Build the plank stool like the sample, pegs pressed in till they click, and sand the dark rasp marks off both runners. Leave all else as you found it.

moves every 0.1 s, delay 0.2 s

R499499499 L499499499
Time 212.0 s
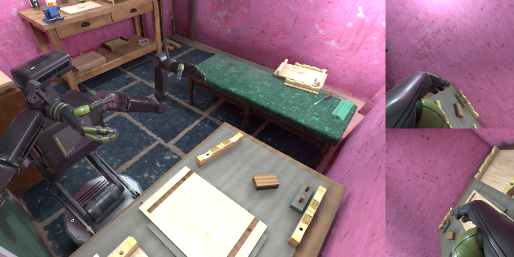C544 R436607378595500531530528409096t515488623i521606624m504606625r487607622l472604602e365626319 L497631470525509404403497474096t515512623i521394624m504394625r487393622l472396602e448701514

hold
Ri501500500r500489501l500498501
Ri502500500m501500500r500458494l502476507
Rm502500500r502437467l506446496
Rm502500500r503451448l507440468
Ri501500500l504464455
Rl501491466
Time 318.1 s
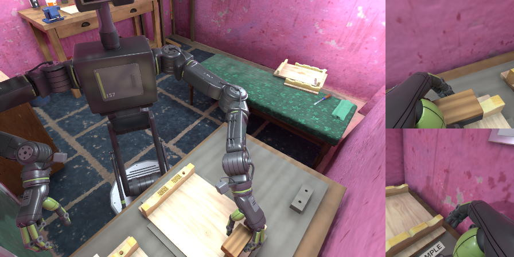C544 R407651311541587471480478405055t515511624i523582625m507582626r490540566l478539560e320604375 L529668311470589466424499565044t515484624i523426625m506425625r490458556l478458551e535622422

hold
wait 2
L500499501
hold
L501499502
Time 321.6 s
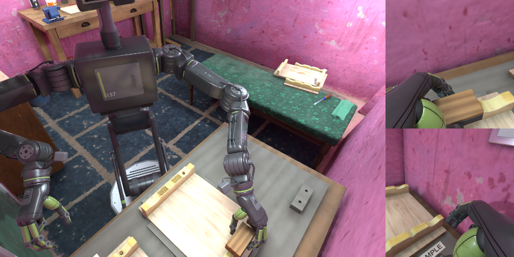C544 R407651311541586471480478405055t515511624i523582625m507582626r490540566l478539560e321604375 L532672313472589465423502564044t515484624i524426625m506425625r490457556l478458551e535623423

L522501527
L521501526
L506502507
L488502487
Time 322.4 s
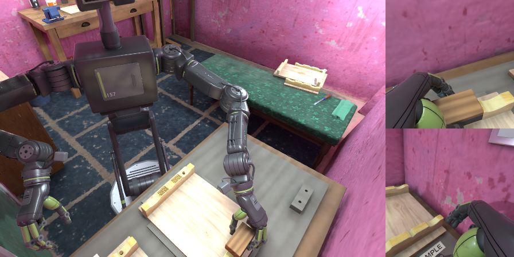C544 R407651311541586471480478405055t515511624i523582625m507582626r490540566l478539560e321604375 L531672311472589465423502564044t515484624i524426625m506425625r490457556l478458551e533624420

L523501527
L521501525
L505501507
L488502488
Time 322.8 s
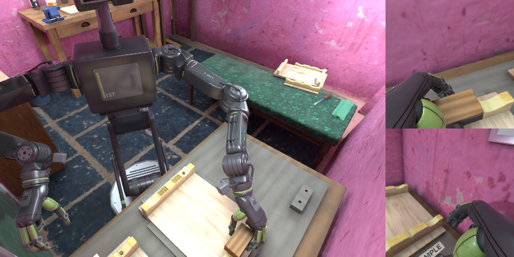C544 R407651311541586471480478405055t515511624i523582625m507582626r490540566l478539560e320604375 L535672316473589465423502564044t515484624i524426625m506425625r490457556l478458551e539623428

L478502477
L479502478
L494502496
L512502516
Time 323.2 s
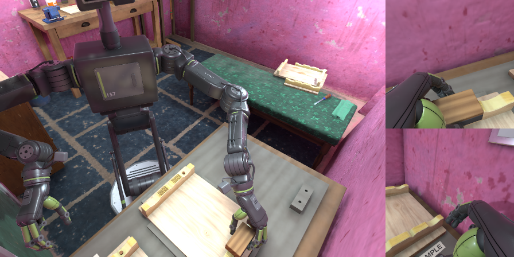C544 R407651311541586471480478405055t515511624i523582625m507582626r490540566l478539560e321604375 L531672311472589465423502564044t515484624i524426625m506425625r490457556l478458551e533624420

L522501527e518497522
L521501525
L506501507
L488502488
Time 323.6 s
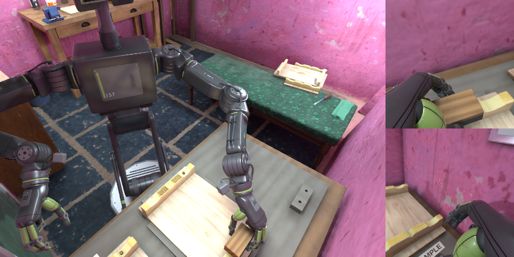C544 R407651311541586471480478405055t515511624i523582625m507582626r490540566l478539560e320604375 L535672316473589465423502564044t515484624i524426625m506425625r490457556l478458551e539623428

L477502477
L479502478
L494502496
L512502516
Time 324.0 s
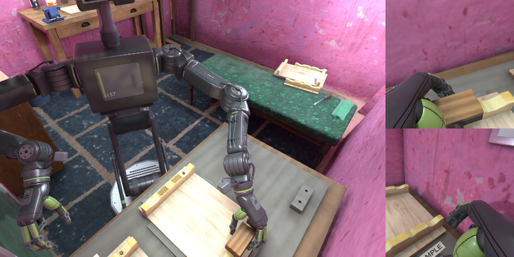C544 R407651311541586471480478405055t515511624i523582625m507582626r490540566l478539560e321604375 L532672313472589465423502564044t515484624i524426625m506425625r490457556l478458551e535624423

L523501527t500471493m500513496
L522501525
L505501507
L487502487e489498484
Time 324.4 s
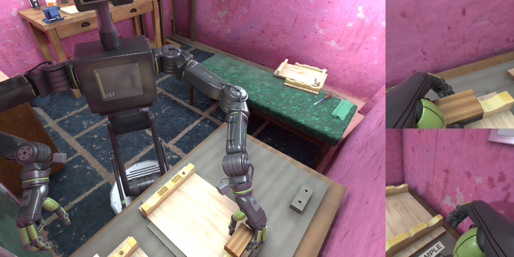C544 R407651311541586471480478405055t515511624i523582625m507582626r490540566l478539560e320604375 L534672315473589465423502564044t515484624i524426625m506425625r490457556l478458551e537624426

L477502477
L479502478
L494502496
L507502513t505470493m500513497
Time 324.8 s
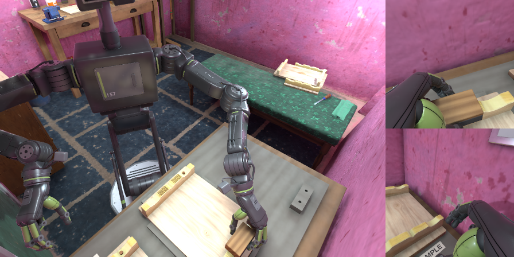C544 R407651311541586471480478405055t515511624i523582625m507582626r490540566l478539560e321604375 L532672313472589465423501564044t514484624i524426625m506425625r490457556l478458551e535623423

L517503523
L519501524
L505501507
L489502488
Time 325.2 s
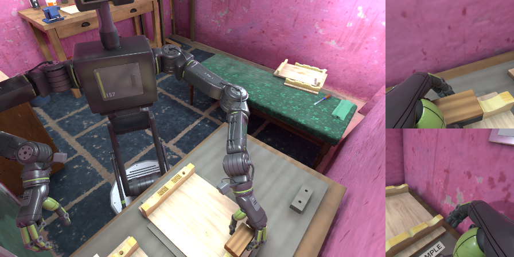C544 R407651311541586471480478405055t515511624i523582625m507582626r490540566l478539560e320604375 L535672316473589465423502564044t515485624i524426626m507425625r490457556l478458551e539624427

L478502477
L479502479t501471493
L494502496e496498494
L507502512
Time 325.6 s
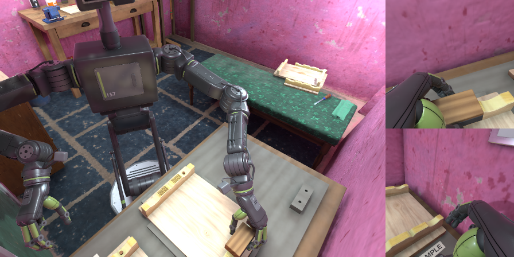C544 R407651311541586471480478405055t515511624i523582625m507582626r490540566l478539560e321604374 L531672312473590465423502564044t514485624i524426625m506425625r490457556l478458551e534624421

L517502522t505471493
L519501524
L505501508
L489502489t501471493
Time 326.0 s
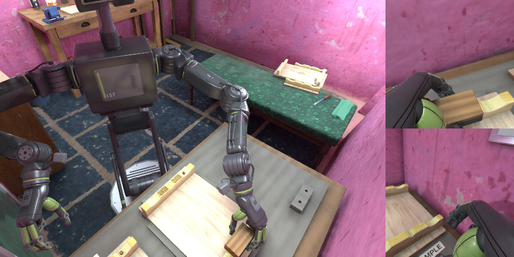C544 R407651311541586471480478405055t515511624i523582625m507582626r490540566l478539560e320604375 L534672315473589465423502564044t514485624i524426626m507425625r490457556l478458551e537623425

L478502477
L479502478
L494502496
L507502512t506470493
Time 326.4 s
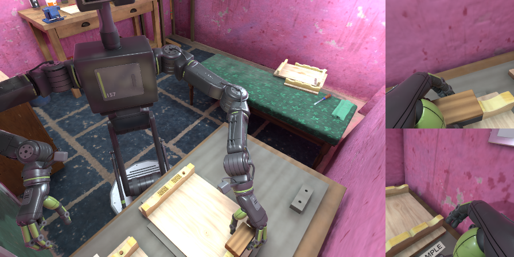C544 R407651311541586471480478405055t515511624i523582625m507582626r490540566l478539560e320604375 L532672313472589465423502564044t514484624i524426626m507425625r490457556l478458551e535624423

L518502522e516497520
L519501524t502470493e516496521
L505501508
L491502490
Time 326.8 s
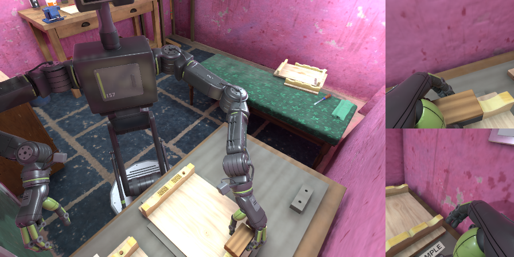C544 R407651311541586471480478405055t515511624i523582625m507582626r490540566l478539560e320604375 L535672316473589465423502564044t515485624i524426626m507425625r490457556l478458551e539623427

L482502480t499471493
L480502480
L494502496
L507502512
